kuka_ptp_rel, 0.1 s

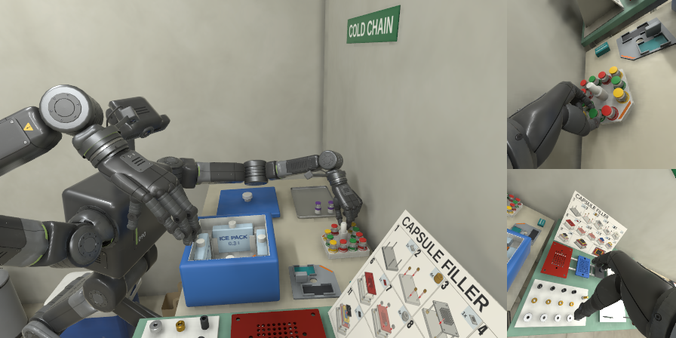R joints 22 127 33 109 121 -81 36, 378 -301 359, 0 0 -100, 100 0 0, 96, tips 15 -12 123, 21 106 124, 4 106 125, -13 107 122, -28 104 102. L joints 86 36 -51 57 86 -78 -39, 677 265 51, 0 0 -100, -61 80 0, 8, tips 15 -31 124, 15 -64 125, 7 -45 63, -10 -42 56, -22 -42 51. Torso joints 159. Base. Camera 661 -688 628, -27 89 -36, 96 27 -6

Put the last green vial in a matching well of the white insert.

L: GRIP(10.5)
L: SET_thumb({thumb_x -0.1, thumb_y 1.1, thumb_z 0.0})
L: SET_index({index_x -0.2, index_y -1.0, index_z 0.0})
